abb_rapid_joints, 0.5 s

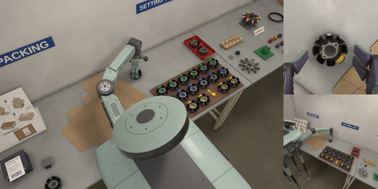R joints -1 99 89 65 82 95 65, 768 -340 55, 0 0 -100, -77 64 0, 93. Torso joints 566. Base. Camera -119 190 1225, 48 -31 -82, -55 -83 0
MoveAbsJ [-0.6,99.4,88.7,64.7,82.3,95.0,65.4], vmax, fine, tool0;
g_MoveTo 92.9;
Set_torso [566.3];
Set_base [0.0,0.0,0.0];

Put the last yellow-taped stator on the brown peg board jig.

MoveAbsJ [-0.7,98.3,89.4,65.4,82.9,93.8,65.0], vmax, fine, tool0;
Set_base [0.0,-0.2,0.0];
